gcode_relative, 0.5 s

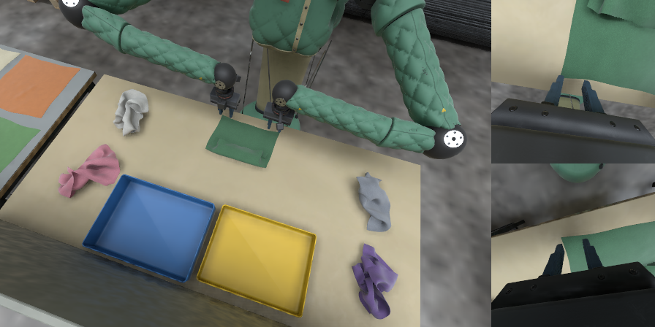R 450 -152 40, 1 0 -100, 1 100 0, 36. L 451 67 41, 2 -1 -100, -1 -100 1, 36. Base. Camera 988 84 847, -39 -9 -92, -31 95 4

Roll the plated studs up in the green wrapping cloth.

T1 G91 G1 X-1.4 Y0.0 Z-7.3 A0.3 B0.2 C0.0 S36.1
T2 G91 G1 X0.6 Y0.5 Z-7.7 A0.2 B0.2 C0.0 S35.9
